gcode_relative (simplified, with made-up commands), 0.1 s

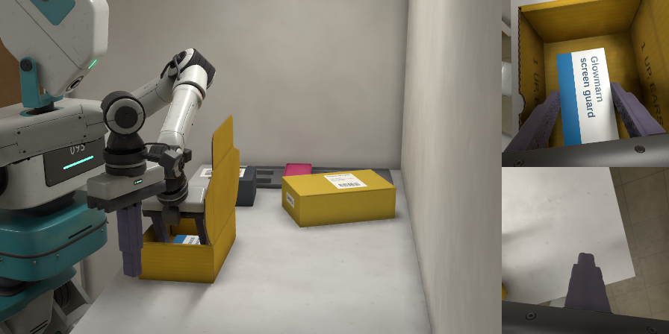R 461 -273 935, 0 0 -100, -18 -98 0, 0. L 361 70 828, -14 48 -86, 96 27 0, 75. Base. Camera 1079 -1151 1411, -40 87 -28, 91 41 -1

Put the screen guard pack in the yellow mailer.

T2 G91 G1 X-0.1 Y0.1 Z-0.5 A0.1 B0.1 C-0.2 S89.7
